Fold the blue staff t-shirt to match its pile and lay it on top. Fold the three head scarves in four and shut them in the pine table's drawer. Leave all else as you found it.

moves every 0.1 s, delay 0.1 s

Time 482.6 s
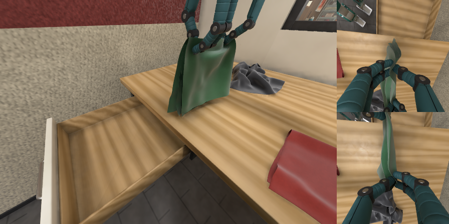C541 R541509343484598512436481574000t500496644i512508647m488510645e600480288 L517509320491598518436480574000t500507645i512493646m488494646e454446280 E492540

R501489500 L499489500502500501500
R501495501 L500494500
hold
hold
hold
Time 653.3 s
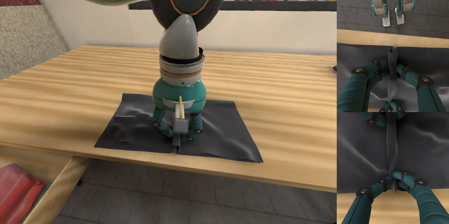C546 R509557323498600492400499509004t500492646i512507647m488519646e560452297 L506557290501600500401501510011t500514646i512485646m488488647e435475285 E495545

Rt500501499i500496499m500496500 Li500504500m500505500
R501504500i500498499m500495500 Lt500499499i500504500m500505500
Rm500494500 L501504500i500505500m500506500
Lt500499499i500505500
R502504499t500505498i500496498m500498499 L499503500i500505500m500500499
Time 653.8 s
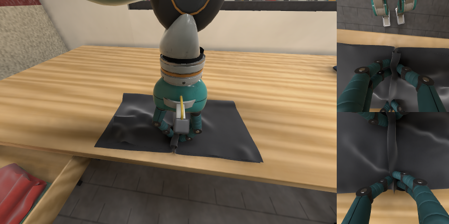C546 R509556323498600492400499509003t500491646i512507647m488515647e560452297 L507557290501600500401501510008t500516646i512489647m488493647e435475285 E495545

Rt500512495i500490496m500493497 Lt500498500i500505500
Rt500518491i500485493m500488495 L499504500t500498499i500506499
Rt500520489i500483492m500486495 Lt500492497i500505498m500506498
Lt500485493i500510495m500512496
R501504499 Lt500478490i500514493m500516493
hold
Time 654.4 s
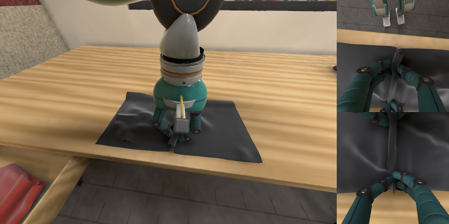C546 R509557323499600492400500510000t500493645i512507647m488513645e560452297 L506557290501600500400501510004t500515645i512492646m488495646e435476285 E495545

Lt500481491
R501505499
L499504499
hold
R501504499 L499504499
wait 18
R501502499 L499501499500500501500
R501499499499500499500 L498498499
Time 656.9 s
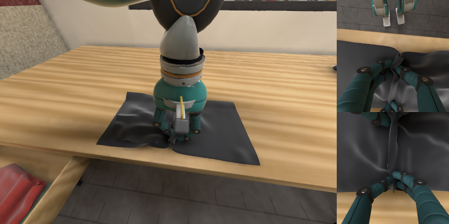C546 R509557323499600492400500510000t500493645i512507647m488513645e560452297 L506557291501600500401501510000t500512645i512494644m488497645e435476285 E495545

R501494500499500500500 L499493499500500501500
R501489500 L499488500500499502500
R501487500 L500486500
R500487500500500501500 L501486499500500501500
R500487500500500502500 L501486499
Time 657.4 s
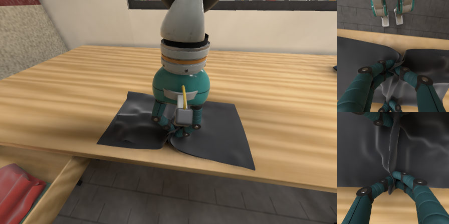C546 R509552322499600491400500510000t500493645i512507647m488511645e561449296 L506552290499600500400499509000t500510644i512497644m488497645e435473285 E495545

R501487500 L500486499500500502500
R500487500500500501500 L500487499
R500487501501500501500e503488497 L501487500501500501500
R501487501501500501500 L500487500501500501500
R500487500500500501500 L500487499500500502500
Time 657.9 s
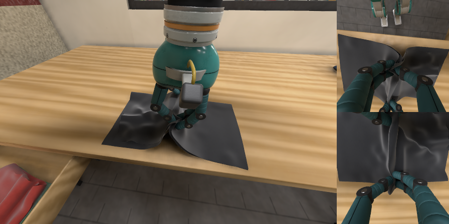C546 R509544323496600492401497510000t500493645i512507647m488511645e564444295 L506544290496600501401496509000t500510644i512497644m488497645e436468286 E495545

R500490500500500501500 L500491499
R501494501 L500494500
hold
hold
hold
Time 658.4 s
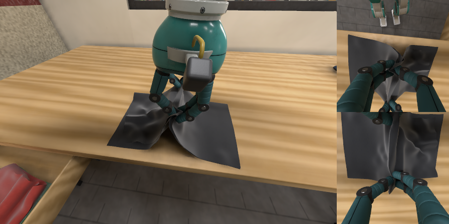C546 R509540323495600493401496510000t500493645i512507647m488511645e566440294 L506539290494600502401494509000t500510644i512497644m488497645e436465286 E495545

hold
R500496500500500501500 L500495500501500501500
R500490500500500502500 L500489500
R500481501501500503500 L501481500501500502500
R501475501502501503500e509483494 L501475500501500503500
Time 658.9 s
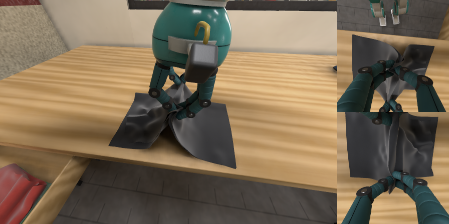C546 R509535323492599493401493510000t500493645i512507647m488511645e569438293 L506535290493600503401492509000t500510644i512497644m488497645e437462286 E495545

R501472501501501503500e510482493 L501472500501500504500
R500472501501500503500e511485493 L501472500501500504500
R500473501501500504500e512487493 L501472500501500503500
R500472501501500504500e512486493 L501471500501500503500
R501473501501500503500e511487493 L500472500501500504500e506479498
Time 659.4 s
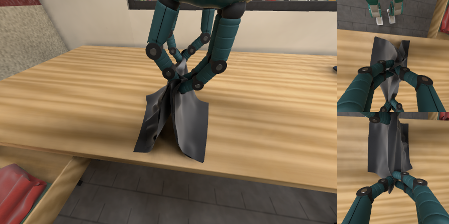C546 R509521323486599496401486510000t500493645i512507647m488511645e574431290 L506521291487599505401487509000t500510644i512497644m488497645e440453286 E495545

R501473501501500503500e511489493 L500473500501500504500
R500470502502500504500e511487491 L501470501501500503500
R501474501501500503500 L501473500501500503500
R501479501500500503500 L500479500501500503500
R500487501500500502500 L500487500
